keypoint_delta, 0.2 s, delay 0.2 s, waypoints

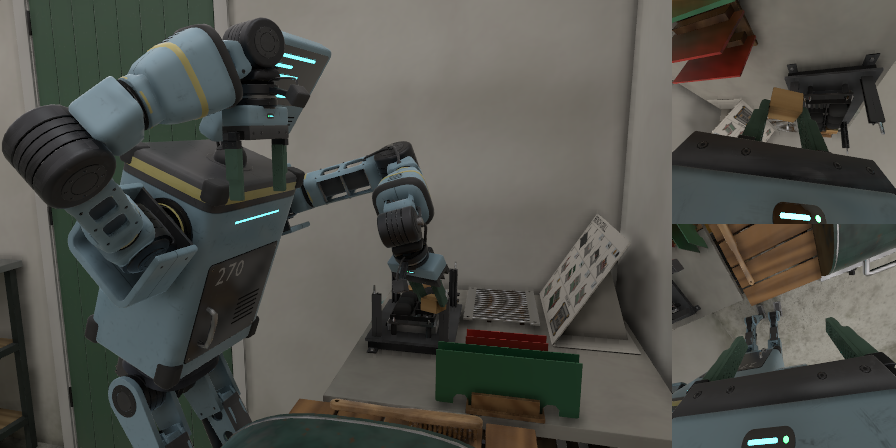R -118 90 823, 0 100 0, -41 0 -91, 110. L 199 362 1107, 39 82 42, -74 0 68, 40. Base. Camera 532, 0 18 98, 100 2 0

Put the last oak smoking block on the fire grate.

R500501500500499501500499501 L517494506458500506470500540 B500500500
